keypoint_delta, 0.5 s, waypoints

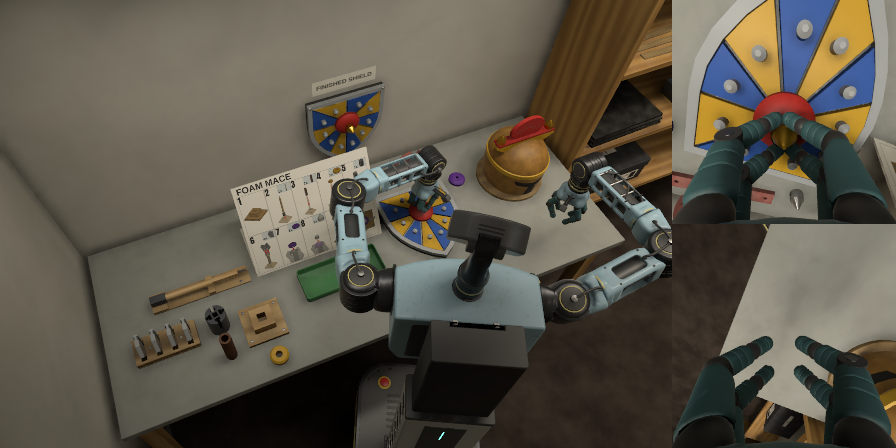R 678 1380 965, 0 100 0, -78 0 62, 22, tips 19 -19 131, 19 19 131, -19 19 131, -19 -19 131. L 270 1456 1054, 0 100 0, -73 0 -69, 0, tips 19 5 131, 19 -9 131, -19 -6 130, -19 8 131. Base. Camera 1515, 0 83 56, 100 0 0

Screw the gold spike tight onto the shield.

R500500500497500503504500498t500500500i500500500m500500500r500500500 L500500499484500486515500516t500514500i500491500m500487500r500510500 B500500500
